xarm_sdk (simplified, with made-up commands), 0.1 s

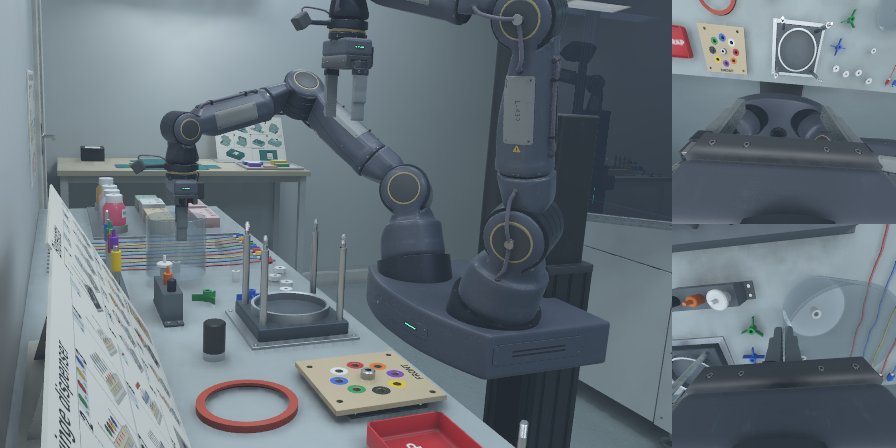R 533 -312 122, 0 1 -100, 1 -100 -1, 3. L 308 -3 400, 0 0 -100, 0 -100 0, 110. Base. Camera 764 1071 432, -38 -90 -19, -92 38 5
right.set_servo_cartesian([532.7, -312.2, 122.5, -179.7, 0.2, 0.4])
right.set_gripper_position(25)
left.set_servo_cartesian([308.5, -2.8, 400.4, -179.9, 0.1, 0.0])
left.set_gripper_position(850)
base.move(0.0, 0.0, 0.0)

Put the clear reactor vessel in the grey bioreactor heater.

right.set_servo_cartesian([520.1, -285.5, 160.8, -180.0, 0.2, 0.4])
right.set_gripper_position(0)
left.set_servo_cartesian([307.9, 45.6, 384.4, -180.0, 0.1, 0.0])
